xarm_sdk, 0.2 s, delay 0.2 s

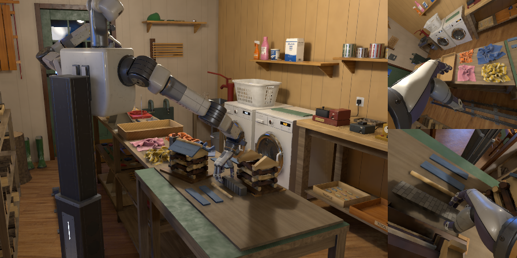R 479 -370 42, 3 -22 -97, -86 50 -14, 45, tips 15 17 125, 24 76 125, 7 77 126, -10 40 66, -21 39 60. L 480 380 611, 0 0 -100, -100 0 0, 96, tips 15 12 123, 21 -106 124, 4 -106 125, -13 -107 122, -28 -104 102. Base. Camera -947 -1183 685, 79 56 -23, 58 -82 0
right.set_servo_cartesian([479.4, -369.9, 42.1, -171.8, -10.2, -121.6])
right.set_gripper_position(397)
right.move_thumb(15.4, 17.0, 124.6)
right.move_index(23.7, 76.5, 125.3)
right.move_middle(6.7, 77.2, 125.5)
right.move_ring(-10.0, 40.2, 65.8)
right.move_little(-21.1, 38.9, 59.8)
left.set_servo_cartesian([480.0, 379.6, 611.3, -180.0, -0.1, -90.0])
left.set_gripper_position(850)
left.move_thumb(15.1, 12.0, 123.1)
left.move_index(21.1, -105.6, 124.2)
left.move_middle(4.0, -106.2, 125.3)
left.move_ring(-12.6, -106.9, 121.5)
left.move_little(-28.2, -104.4, 102.2)
base.move(0.0, 0.0, 0.0)

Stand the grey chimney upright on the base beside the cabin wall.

right.set_servo_cartesian([479.4, -370.0, 42.4, -171.8, -10.2, -121.6])
right.set_gripper_position(281)
right.move_thumb(15.4, 24.4, 124.6)
right.move_index(23.7, 69.3, 125.3)
right.move_middle(6.7, 69.0, 125.5)
right.move_ring(-10.1, 40.3, 65.6)
right.move_little(-20.8, 39.7, 59.2)
left.set_servo_cartesian([480.0, 379.7, 611.2, -180.0, -0.1, -89.9])
base.move(0.1, 0.1, 0.0)
